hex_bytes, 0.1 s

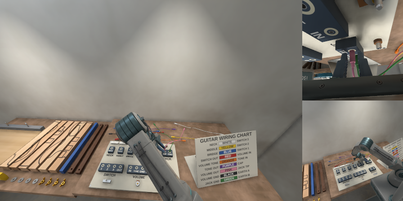R 93 710 450, 69 68 -24, 32 0 95, 21. Base. Camera 769, 0 53 85, 100 0 0

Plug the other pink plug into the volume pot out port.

7D380E70B7F280F83BD02800800800
